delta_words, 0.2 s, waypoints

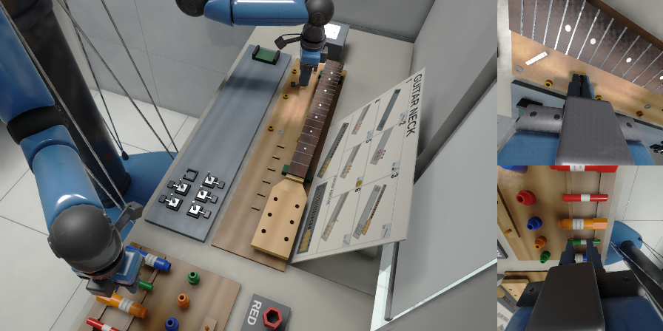R -206 659 192, 0 100 0, -99 0 17, 24. L 192 706 815, 0 100 0, -11 0 -99, 6. Base. Camera 742, 3 82 57, 100 -3 0

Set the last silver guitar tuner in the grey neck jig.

L left 1 up 20 near 1 close 6 B500500500
